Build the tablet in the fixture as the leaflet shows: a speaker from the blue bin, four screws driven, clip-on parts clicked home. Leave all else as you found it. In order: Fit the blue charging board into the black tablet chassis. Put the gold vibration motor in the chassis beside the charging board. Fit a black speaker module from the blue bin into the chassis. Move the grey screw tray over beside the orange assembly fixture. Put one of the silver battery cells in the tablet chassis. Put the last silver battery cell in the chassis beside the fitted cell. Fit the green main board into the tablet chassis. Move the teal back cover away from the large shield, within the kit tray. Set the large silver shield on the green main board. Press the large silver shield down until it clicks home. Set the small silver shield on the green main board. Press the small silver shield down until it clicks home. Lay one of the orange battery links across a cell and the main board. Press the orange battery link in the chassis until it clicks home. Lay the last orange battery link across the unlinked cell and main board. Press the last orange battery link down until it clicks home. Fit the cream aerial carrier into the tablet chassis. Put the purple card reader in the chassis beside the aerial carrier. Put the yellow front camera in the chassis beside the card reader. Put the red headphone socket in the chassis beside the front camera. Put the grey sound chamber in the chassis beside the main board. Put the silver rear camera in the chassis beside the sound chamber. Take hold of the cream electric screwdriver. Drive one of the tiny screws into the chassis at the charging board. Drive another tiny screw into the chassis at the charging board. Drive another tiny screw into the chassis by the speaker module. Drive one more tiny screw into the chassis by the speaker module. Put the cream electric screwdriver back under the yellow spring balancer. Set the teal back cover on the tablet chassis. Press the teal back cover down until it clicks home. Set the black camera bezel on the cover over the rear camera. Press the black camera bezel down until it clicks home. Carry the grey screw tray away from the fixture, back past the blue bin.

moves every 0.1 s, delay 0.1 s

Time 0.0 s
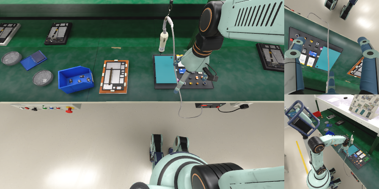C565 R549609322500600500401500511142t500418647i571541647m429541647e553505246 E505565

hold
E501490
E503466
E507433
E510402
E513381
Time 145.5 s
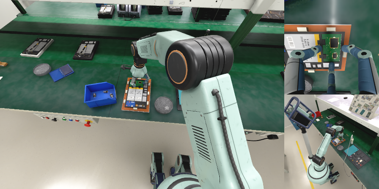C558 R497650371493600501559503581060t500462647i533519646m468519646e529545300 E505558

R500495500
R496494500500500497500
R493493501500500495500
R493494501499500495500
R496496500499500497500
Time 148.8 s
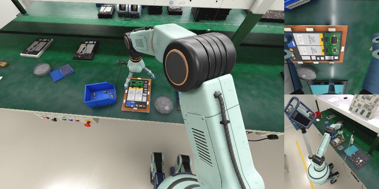C558 R496638369500600500558500581142t500400634i587550635m412551635e528541296 E505558

R531467464500496500500t500503503m506497504
R535467461499496500500t500502501m505497503
R536467460499495500500t500512506i484490508m517490508
R535468459499495499500t500505502i492495504m506496503
R535468459499496499500t500514506i480488508m518489507
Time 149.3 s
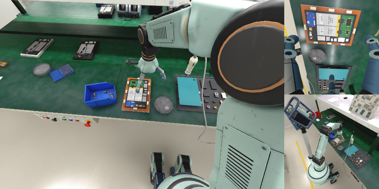C558 R511621351499600501552499586142t500409640i577545642m424544642e540521277 E505558

R536467460499496499500t500495498i508505496m491505496
R537468460499495500500
R537469461499495500500
R541472463499496499500
R547477468499496499500
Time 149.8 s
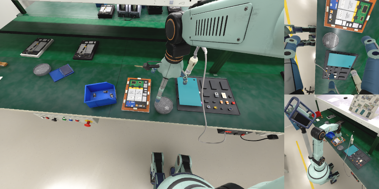C558 R530604329499600502544499590142t500408641i578545642m422545641e552508250 E505558

R553484473498495499500
R556491480498496499500
R559496485499496499500
R562498486500495499500
R562500487499495498500
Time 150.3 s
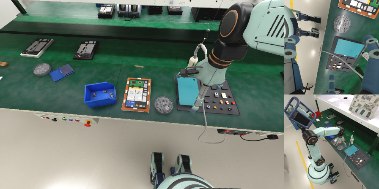C558 R558596315499600501537500593142t500407640i579546641m420546641e553505233 E505558

R561501489499496498500
R561505494499496498500
R558512503500496499500
R548523517500496499500
R533534532500495498500
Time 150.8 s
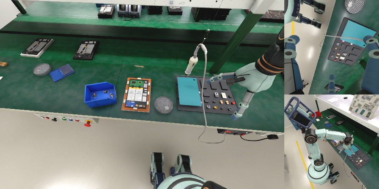C558 R590598310499600501528500596142t500407640i579546641m420546641e551505239 E505558

R518540542500495498500
R508540546500496499500
R504541547500496499500
R504543548501495499500
R504542548501495500500
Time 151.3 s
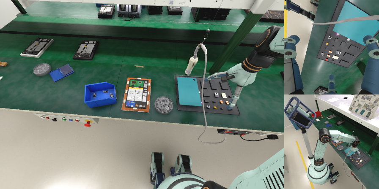C558 R600618331500600499520501598142t500407640i579546641m420546641e564514265 E505558

R503541548501495500500
R496539541501496500500
R483535530501496500500
R467525512
R453511492
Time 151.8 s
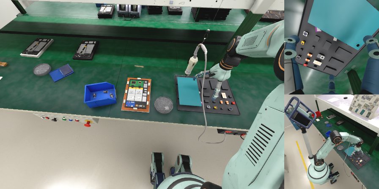C558 R599639353499600499512501599142t500407640i579546641m420546641e570529286 E505558

R452502481501499500500
R459500482501499500500
R472502488
R484504493
R493505497
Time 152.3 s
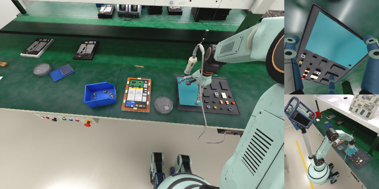C558 R577642347500600501510499599142t500407640i579546641m420546641e562524282 E505558

hold
hold
hold
hold
hold
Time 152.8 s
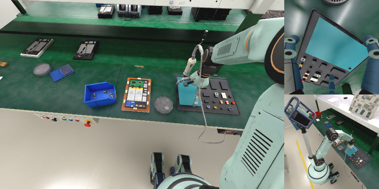C558 R575643346500600500510500599142t500407640i579546641m420546641e561524282 E505558

hold
hold
hold
R499506500t500504502i498498502m503498502
R499513500i496498502m504498502
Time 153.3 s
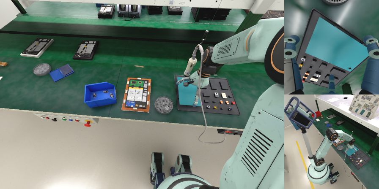C558 R576643346500600500510500599142t500407640i579546641m420546641e561524282 E505558

R500517500i498499502m502499502
R500516500t500502501i496498502m503498502
R500513500t500500501i501500500m500500501
R500512500t500501501i496497502m504498502
R500509500t500499500i501501499m499500499
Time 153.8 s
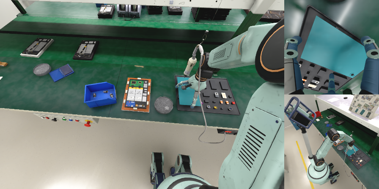C558 R575651346500600500510500599142t500412643i576544643m424544643e562527286 E505558

R500505500
R500502500m498501499
R500501500
Rt500507504i496498503m504498503
Rt500514504i491495504m510494504
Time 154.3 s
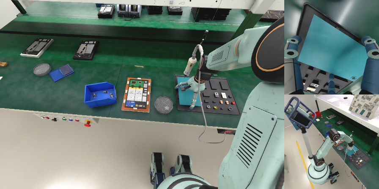C558 R575654346500600500510500599142t500411643i577545642m423544643e562528287 E505558

Rt500513503i491494504m511494503
Ri492495502m508495502
Rt500493498i494497502m505498502
Rt500495500i491496504m508496504
Rt500498500i492497504
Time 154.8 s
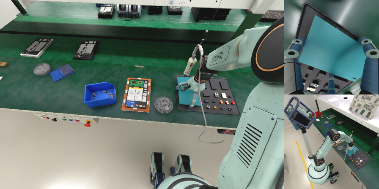C558 R575654346500600500510500599142t500420646i570540645m430540645e562528287 E505558

Rt500501500i492497503
Ri492497503
hold
hold
R500499500
R500498500
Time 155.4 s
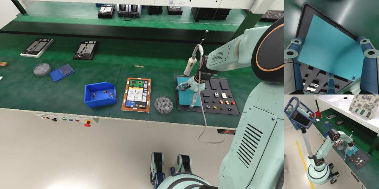C558 R575654346500600501510499599142t500418645i570538647m430538646e562528287 E505558

R500496500
R500494500
R500491500
R500490500
R500493500
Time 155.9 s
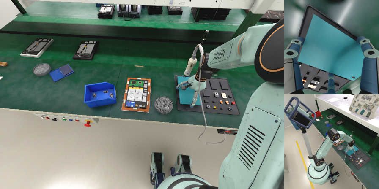C558 R575650346500600500510500599142t500418645i570538647m430538647e562527286 E505558

hold
hold
hold
hold
hold
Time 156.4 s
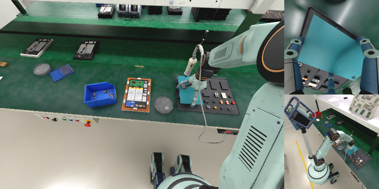C558 R575649346500600500510500599142t500418645i570538647m430538647e562526285 E505558

R513497502500504500500
R527496505500510500500
R538498507500518500500
R542502507500524500500
R545500505501527500500
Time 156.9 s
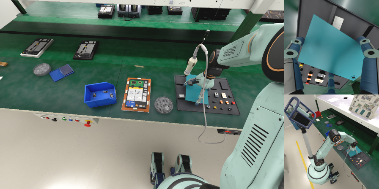C558 R588648348500600500530500595142t500418645i570538647m430538647e566528286 E505558

R544494502501527499500
R541486496500527499500
R536480492500527499500
R521487489501527499500
R507499491500528499500
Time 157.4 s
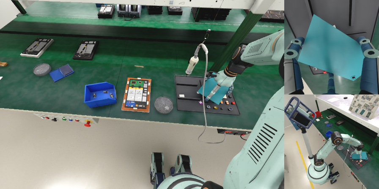C558 R609642346501600501573499568142t500418645i570538647m430538647e574529285 E505558

R499512508500528500500
R497519527500527500500
R502516539500527499500t500501501
R509508542500527499500m507498502
R512506541501527499500
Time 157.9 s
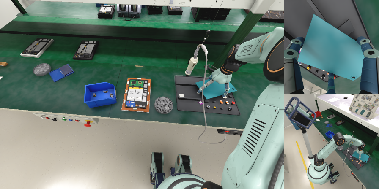C558 R611648357502600500597498522142t500417645i570538647m430538647e576536291 E505558

R511508537501525499500
R508512526501517500500i492499502
R505515513501508500500
R502512504501503499500
R500507501
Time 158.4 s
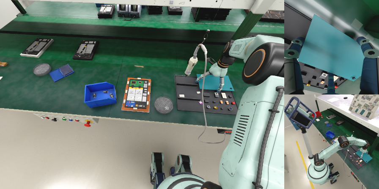C558 R615654371502600499599498490142t500418646i570538647m430538646e580551301 E505558

R500503500
Ri494499502m506499502
R500501500t500501500i498499501m502499501
Rt500499500i501501500m499501500
R500500500500500500500t500497499i503502499m497502499
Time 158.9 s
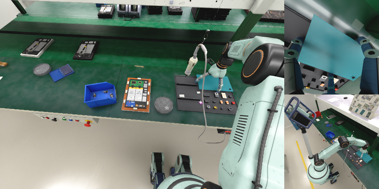C558 R615656371503600500599497490142t500417645i571539646m429538646e581552302 E505558

Rt500494498i504503498m496503498
Rt500492495i506505496m494505496
Rt500496497
Rt500499499i502503498m498503498
Rt500501501
hold
